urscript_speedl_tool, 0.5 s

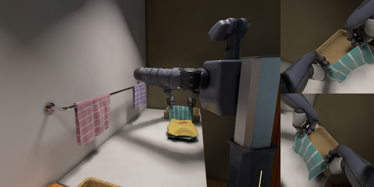R 420 343 1187, -5 100 2, 3 -2 100, 0, tips 17 46 122, 22 58 126, 4 54 124, -12 51 122, -27 53 109. L 281 344 1246, 5 100 -2, -49 0 -87, 0, tips 18 -43 123, 22 -58 126, 4 -56 126, -12 -51 122, -28 -53 109. Base. Camera 492, 0 18 98, 100 3 0

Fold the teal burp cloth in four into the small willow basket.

speedl(in_tool([-0.032, 0.081, 0.025, 0.00, 0.00, 0.00]), a=5) # right
rq_move(255) # right
set_thumb([0.000, 0.000, 0.000]) # right
set_index([0.000, 0.000, 0.000]) # right
set_middle([0.000, 0.000, 0.000]) # right
set_ring([0.000, 0.000, 0.000]) # right
set_little([0.000, 0.000, 0.000]) # right
speedl(in_tool([-0.012, -0.080, 0.024, 0.00, 0.00, 0.00]), a=5) # left
rq_move(255) # left
set_thumb([0.000, 0.000, 0.000]) # left
set_index([0.000, 0.000, 0.000]) # left
set_middle([0.000, 0.000, 0.000]) # left
set_ring([0.000, 0.000, 0.000]) # left
set_little([0.000, 0.000, 0.000]) # left
set_base([0.000, 0.000, 0.000])
